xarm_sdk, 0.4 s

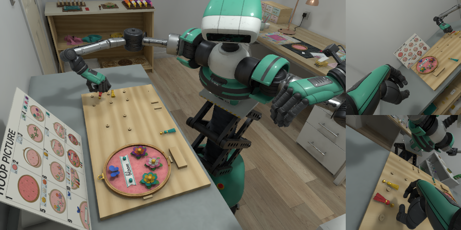R 522 -393 879, 1 1 -100, -75 66 0, 9, tips 18 30 107, 18 64 107, 6 43 74, -10 40 66, -22 39 60. L 440 382 1157, 20 -16 -97, -77 59 -26, 12, tips 15 -33 125, 21 -60 125, 4 -60 126, -12 -61 122, -28 -63 109. Base. Camera 969 501 1504, -58 -53 -61, -71 70 6
right.set_servo_cartesian([522.5, -393.3, 878.7, 180.0, 1.1, -131.0])
right.set_gripper_position(77)
right.move_thumb(17.7, 29.9, 106.5)
right.move_index(17.9, 64.0, 107.4)
right.move_middle(6.3, 43.3, 74.5)
right.move_ring(-10.1, 40.4, 66.4)
right.move_little(-21.7, 38.7, 59.7)
left.set_servo_cartesian([439.6, 382.2, 1156.5, -165.1, -0.5, -127.6])
left.set_gripper_position(106)
left.move_thumb(14.7, -33.3, 124.7)
left.move_index(21.0, -60.1, 125.3)
left.move_middle(4.1, -60.3, 125.6)
left.move_ring(-12.5, -61.1, 121.8)
left.move_little(-27.5, -63.0, 109.3)
base.move(0.0, 0.0, 0.0)

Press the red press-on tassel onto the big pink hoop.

right.set_servo_cartesian([520.6, -407.6, 869.2, 180.2, 0.4, -128.1])
right.set_gripper_position(78)
right.move_thumb(18.1, 29.8, 106.4)
right.move_index(17.7, 64.7, 107.7)
right.move_middle(6.3, 43.3, 75.0)
right.move_ring(-10.0, 40.9, 66.2)
right.move_little(-21.4, 38.6, 59.6)
left.set_servo_cartesian([439.9, 382.4, 1156.6, -165.1, -0.5, -127.6])
left.set_gripper_position(107)
left.move_thumb(14.6, -32.9, 124.6)
left.move_index(21.0, -60.1, 125.6)
left.move_middle(4.1, -60.5, 125.7)
left.move_ring(-12.5, -60.8, 121.8)
left.move_little(-27.3, -63.4, 109.3)
base.move(0.0, -0.3, 0.0)
